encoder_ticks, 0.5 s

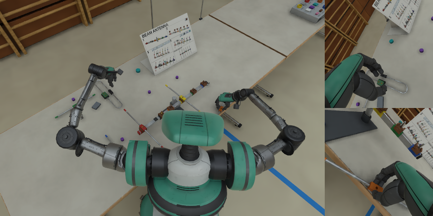R joints 92 64 -84 92 108 -54 -42, 577 -242 19, -1 1 -100, 48 88 0, 13, tips 15 33 124, 23 60 125, 6 61 125, -10 40 61, -21 40 55. L joints 126 79 -89 97 85 -74 20, 575 410 238, 0 -1 -100, -100 -1 0, 28, tips 15 -25 124, 24 -68 126, 6 -69 125, -10 -41 66, -21 -39 60. Torso joints 132. Base. Camera -261 75 1157, 59 4 -81, 5 -100 -2
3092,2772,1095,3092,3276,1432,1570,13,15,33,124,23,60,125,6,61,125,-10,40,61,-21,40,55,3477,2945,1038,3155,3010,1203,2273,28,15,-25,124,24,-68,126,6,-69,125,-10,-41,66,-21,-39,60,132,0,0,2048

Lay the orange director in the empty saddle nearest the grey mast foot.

3102,2775,1102,3097,3276,1418,1578,0,17,51,117,22,49,122,6,51,121,-10,41,58,-21,41,52,3477,2945,1038,3155,3010,1203,2273,28,15,-25,124,24,-69,126,6,-69,125,-10,-41,66,-21,-39,60,132,0,0,2048
